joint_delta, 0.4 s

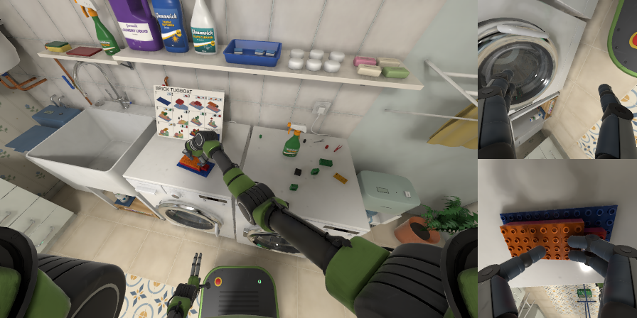R joints -34 45 52 28 -56 141, 648 231 889, 6 13 -99, -40 -91 -14, 30, tips 0 -25 130, 12 22 131, -12 22 131. L joints -7 -34 73 -2 -33 8, 202 220 511, 72 0 -69, -69 0 -72, 126, tips 0 75 145, 12 -74 147, -12 -74 147. Torso joints 595. Base. Head 0 52. Camera 106 1 1595, 62 0 -78, 0 -100 0

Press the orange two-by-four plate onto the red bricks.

R502494527499482509506t500500500i500506504m500506504 L500499501500499500500 B500500500
